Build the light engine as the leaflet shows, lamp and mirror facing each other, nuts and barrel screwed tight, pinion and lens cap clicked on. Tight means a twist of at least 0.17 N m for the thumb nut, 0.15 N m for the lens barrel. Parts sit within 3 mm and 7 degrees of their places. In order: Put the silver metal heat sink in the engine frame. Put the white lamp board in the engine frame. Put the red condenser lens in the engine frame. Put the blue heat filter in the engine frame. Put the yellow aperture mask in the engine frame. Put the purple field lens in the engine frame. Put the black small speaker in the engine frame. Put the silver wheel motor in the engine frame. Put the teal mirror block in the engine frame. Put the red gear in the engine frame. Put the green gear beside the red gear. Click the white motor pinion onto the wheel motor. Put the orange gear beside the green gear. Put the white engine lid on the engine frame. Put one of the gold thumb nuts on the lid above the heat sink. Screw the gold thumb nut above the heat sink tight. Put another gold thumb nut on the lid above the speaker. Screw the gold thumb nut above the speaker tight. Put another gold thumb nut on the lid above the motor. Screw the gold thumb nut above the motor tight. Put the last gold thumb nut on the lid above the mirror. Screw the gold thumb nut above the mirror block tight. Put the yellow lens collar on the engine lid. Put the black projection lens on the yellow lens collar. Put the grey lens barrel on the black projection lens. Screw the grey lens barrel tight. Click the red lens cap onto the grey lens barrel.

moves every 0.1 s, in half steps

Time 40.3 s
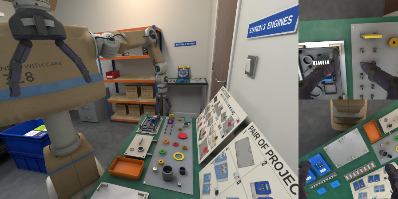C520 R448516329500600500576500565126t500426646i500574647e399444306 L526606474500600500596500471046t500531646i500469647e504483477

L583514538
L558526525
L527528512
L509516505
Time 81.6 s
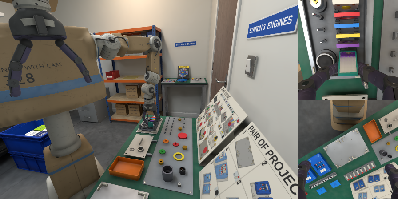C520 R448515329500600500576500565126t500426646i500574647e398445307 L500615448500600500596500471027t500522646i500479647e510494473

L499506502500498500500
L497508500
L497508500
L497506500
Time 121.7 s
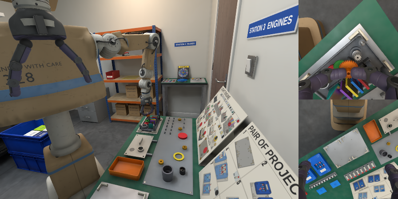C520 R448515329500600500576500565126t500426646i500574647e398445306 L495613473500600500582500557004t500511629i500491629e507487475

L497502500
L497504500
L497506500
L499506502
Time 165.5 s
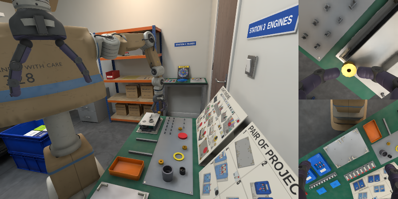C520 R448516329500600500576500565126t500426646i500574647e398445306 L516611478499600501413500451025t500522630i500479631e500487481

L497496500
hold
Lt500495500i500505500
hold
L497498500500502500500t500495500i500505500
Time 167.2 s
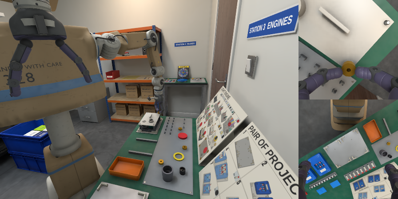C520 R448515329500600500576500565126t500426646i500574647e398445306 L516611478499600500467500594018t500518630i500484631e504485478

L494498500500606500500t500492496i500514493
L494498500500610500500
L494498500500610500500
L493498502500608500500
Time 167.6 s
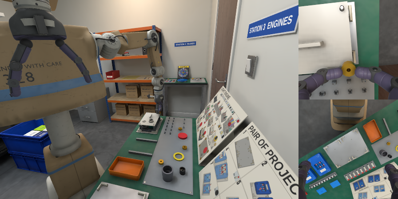C520 R448516329500600500576500565126t500426646i500574647e398445306 L516611478499600500543500590018t500518630i500484631e505485477

L493498502500608500500
L495498503500608500500
L495498503500606500500
L495498503500608500500
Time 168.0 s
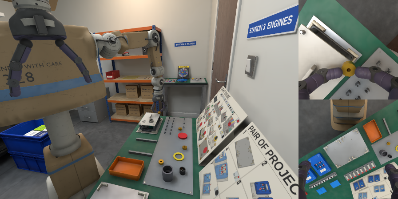C520 R448515329500600500576500565126t500426646i500574647e398445306 L516611478499600500594501534018t500518630i500484631e506485475

L496498505502610501500
L496498505500608500500
L496498505500608500500e500504500
L496498505500606500500
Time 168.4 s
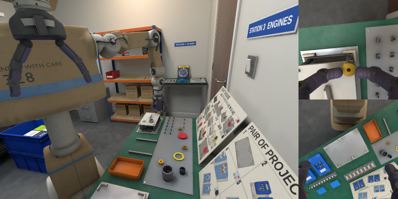C520 R448516329500600500576500565126t500426646i500574647e398445306 L516611478499600500591501458018t500519630i500484631e507485475

L496498505500608500500
L497498503500610500500
L497498503500608500500
L499498502500606500500
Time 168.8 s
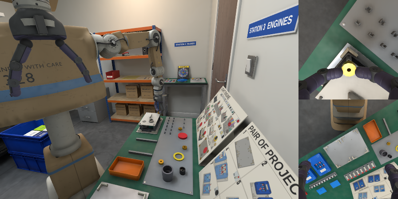C520 R448515329500600500576500565126t500426646i500574647e398445306 L516611478499600500534501406018t500519630i500484631e508485474

L499496502500606500500
L499496502500608500500
L499498502500610500500
L499498502500602500500
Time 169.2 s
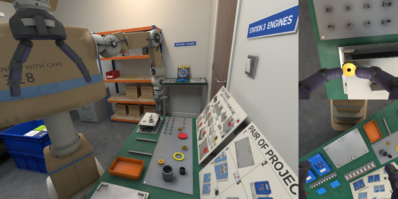C520 R448515329500600500576500565126t500426646i500574647e398445306 L516611479499600501468501405018t500519630i500484631e509484473

L497496500498566499500
L497496500498526499500
L497498500500504500500
hold
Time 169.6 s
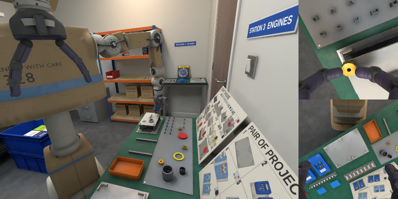C520 R448515329500600500576500565126t500426646i500574647e398445306 L516611479499600501441500419018t500519630i500484631e509484472

hold
Lt500494497i500511494
L497496500500490500500t500498499i500504498
L497496500500456500500t500501500i500499500
L497498500500418500500t500503500i500497500
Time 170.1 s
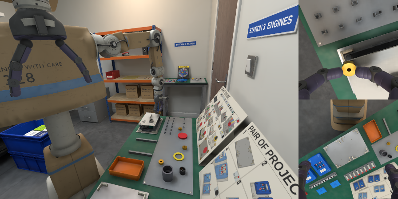C520 R448515329500600500576500565126t500426646i500574647e398445306 L516611479499600501453500412018t500519630i500484631e509484472

L497498500501398498500t500505500i500495500e492504509
L496496499501394498500t500502500i500495500
L496496499500394500500
L497496500500394500500
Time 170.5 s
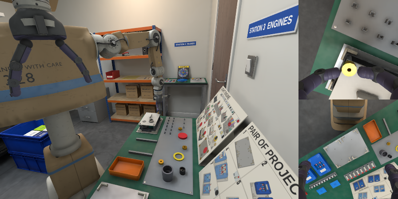C520 R448515329500600500576500565126t500426646i500574647e398445306 L516611479499600501526501403026t500522630i500479631e508484474

L498498499501392498500
L496498499501394498500
L496496499500390500500
L497496500500392500500
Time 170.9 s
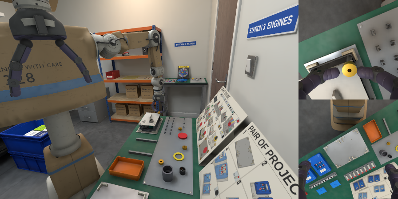C520 R448515329500600500576500565126t500426646i500574647e398445306 L516611478499600500586501449026t500522630i500479631e507485474

L497496500501392498500
L498498499501392498500
L497496500500394500500
L498496499500394500500e494506508
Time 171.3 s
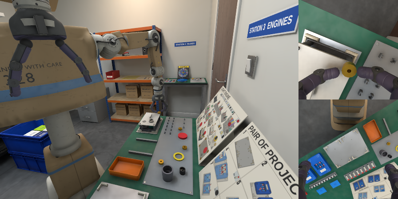C520 R448515329500600500576500565126t500426646i500574647e398445306 L516611478499600500597501524026t500522630i500479631e507485475

L498496499500392500500
L498498499500392500500
L497498500500392500500
L498496499500392500500
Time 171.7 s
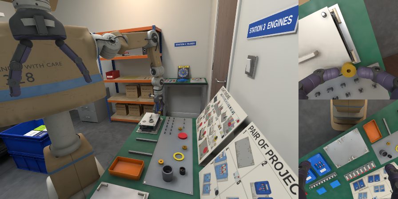C520 R448516329500600500576500565126t500426646i500574647e398445306 L516611478499600500552501586026t500522630i500479631e505485476

L498496499503392500500
L498496499501392498500e489504509
L497498500500392500500
L499498502500392500500
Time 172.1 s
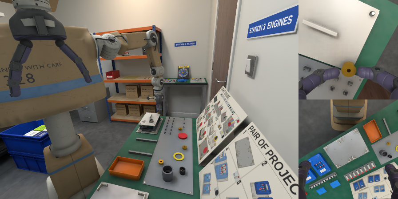C520 R448516329500600500576500565126t500426646i500574647e398445306 L516611478499600500477500597026t500522630i500479631e504485478

L499496502500392500500
L499496502501390498500
L499496502500390500500
L499496502500394500500
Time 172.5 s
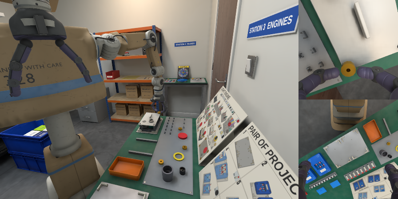C520 R448515329500600500576500565126t500426646i500574647e398445307 L516611478499600500414499552026t500522630i500479631e503486479

L497498500501394498500
L496498502501392498500
L497496500500390500500e488506511
L497496500500398500500
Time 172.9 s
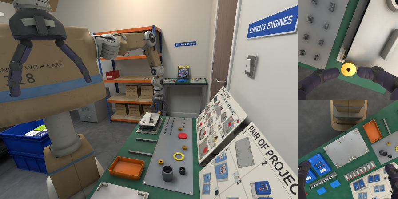C520 R448515329500600500576500565126t500426646i500574647e398445306 L516611479499600500403499476026t500522630i500479631e501486481

L497498500501436498500
hold
L498496499
hold
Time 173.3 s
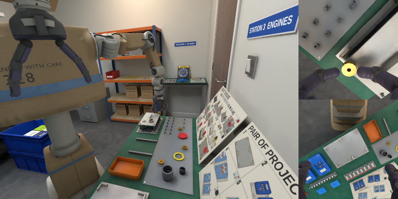C520 R448516329500600500576500565126t500426646i500574647e398445306 L516611478499600501413500450026t500522630i500479631e500487481

Lt500493500i500506500
hold
L497496500498502499500i500506499
L497496500498504499500t500501499i500506499
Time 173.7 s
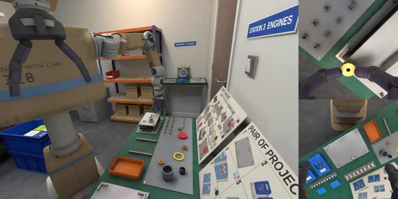C520 R448515329500600500576500565126t500426646i500574647e398445306 L516611478500600500413500451018t500518631i500483631e500486481

L497498500500510500500t500496496i500508495
L498498499502546501500t500491493i500516490
L497498497500584500500t500486491i500521486
L496496499499608502500i500520487
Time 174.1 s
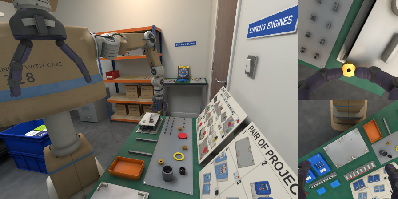C520 R448516329500600500576500565126t500426646i500574647e398445306 L516611478500600501400500490017t500518630i500484631e501486481

L496496499499614502500t500485492i500522487
L496498499500612500500
L496498499500614500500
L496498499499614502500
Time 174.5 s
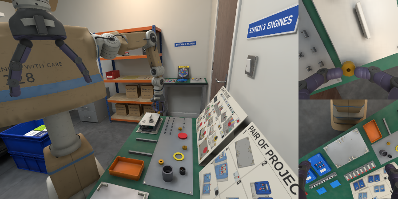C520 R448515329500600500576500565126t500426646i500574647e398445306 L516611478499600501425499567017t500517630i500484631e503485479

L496498499499614502500
L496498499500614500500
L496498499500616500500e501502498
L496498499500618500500
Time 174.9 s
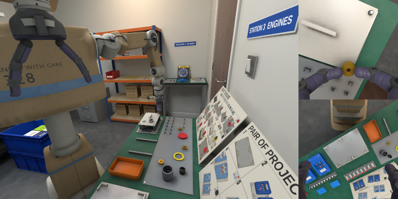C520 R448516329500600500576500565126t500426646i500574647e398445306 L516611478499600501498499600017t500517631i500484631e504485477

L494498500499616502500
L494498500499616502500
L494498500500616500500
L494498500500614500500
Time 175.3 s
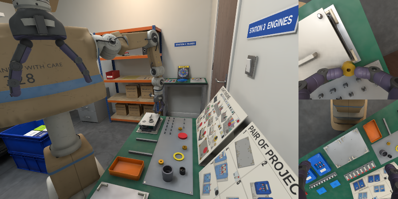C520 R448516329500600500576500565126t500426646i500574647e398445307 L516611478499600501573500568016t500517631i500484631e505485476

L495498503500606500500
L496498502500568500500
hold
hold
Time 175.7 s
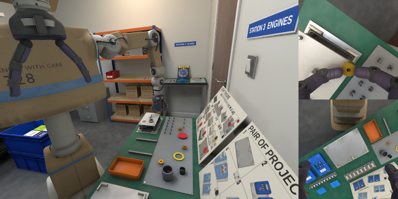C520 R448515329500600500576500565126t500426646i500574647e398445307 L516611478499600501594500533016t500517631i500484631e506485475

L496498502500500500500
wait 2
L496498502500532500500
L496498502500566500500
L495498503500582500500
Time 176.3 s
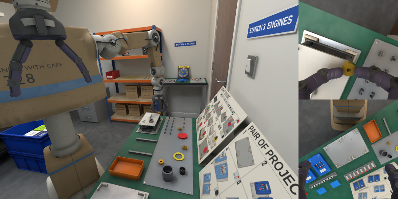C520 R448515329500600500576500565126t500426646i500574647e398445307 L516611478499600501600501504016t500517631i500484631e507485475

L496498502500578500500
L496498502500550500500
hold
hold
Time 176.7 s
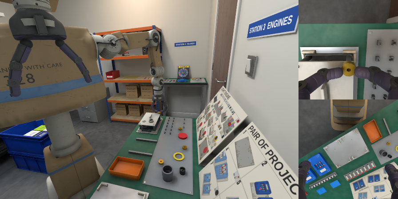C520 R448515329500600500576500565126t500426646i500574647e398445307 L516611478500600501597501475016t500518631i500484631e507484474

hold
L496498502502534501500
L497498503502566501500
L497498503500580500500
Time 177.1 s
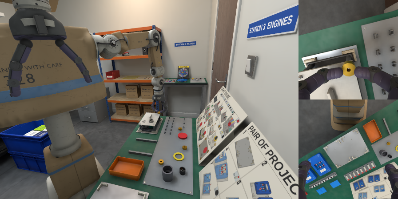C520 R448515329500600500576500565126t500426646i500574647e398445307 L516611478499600501585501448016t500517631i500484631e508485474

L497498503500576500500e497502503
L497498503500550500500
hold
hold
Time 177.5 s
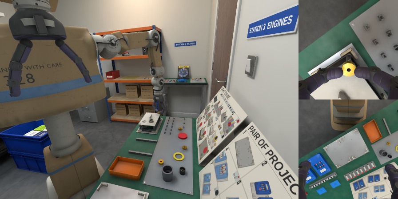C520 R448515329500600500576500565126t500426646i500574647e398445307 L516611478499600501566501425016t500518631i500484631e507485474

hold
L497498503500532500500
L497498503500566500500
L497498503500582500500
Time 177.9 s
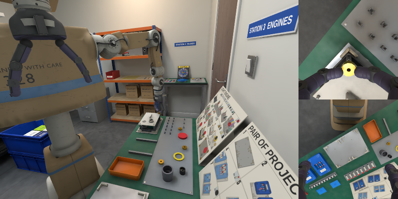C520 R448515329500600500576500565126t500426646i500574647e398445307 L516611478499600501541501409016t500518631i500484631e508485474

L499498502500576500500
L499498502500548500500
hold
L497498500500504500500
